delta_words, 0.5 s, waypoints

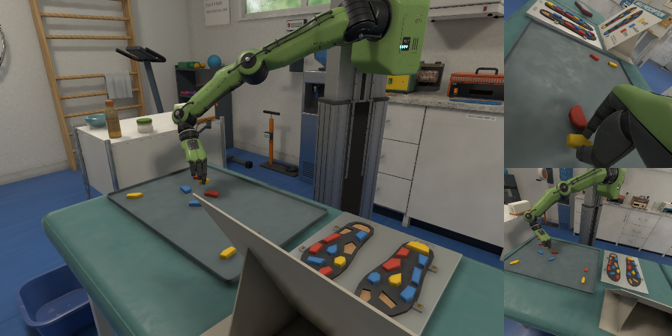R -174 407 951, 5 100 0, 36 -1 -93, 4, tips 15 32 124, 16 58 126, 7 44 67, -10 41 58. Base. Camera 452, -1 36 93, 100 2 0

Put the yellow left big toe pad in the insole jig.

R right 32 up 15 near 117 tipaway 3 ccw 1 tipright 2 close 4t501512496i501489496m500501497r500501498 B500500499
